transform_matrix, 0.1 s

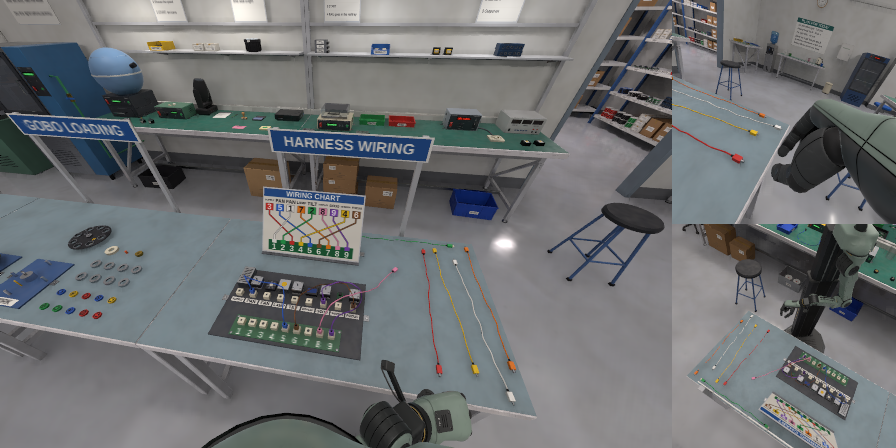R 96 -347 947, 18 -38 -91, -60 -78 20, 5, tips 19 39 148, 21 73 150, 8 53 89, -14 49 80. Base. Head -33 41. Camera 101 -46 1662, 63 -41 -66, -54 -84 0
matrix: 0.781 -0.597 0.181 0.096 -0.505 -0.776 -0.379 -0.347 0.367 0.205 -0.907 0.947; gripper: 0.005; thumb: 0.019 0.039 0.148; index: 0.021 0.073 0.150; middle: 0.008 0.053 0.089; ring: -0.014 0.049 0.080
base: 0.000 0.000 0.000
head: -0.573 0.719

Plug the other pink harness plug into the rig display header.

matrix: 0.783 -0.594 0.183 0.097 -0.501 -0.778 -0.378 -0.347 0.367 0.205 -0.907 0.947; thumb: 0.019 0.040 0.148; index: 0.022 0.072 0.150
head: -0.572 0.719
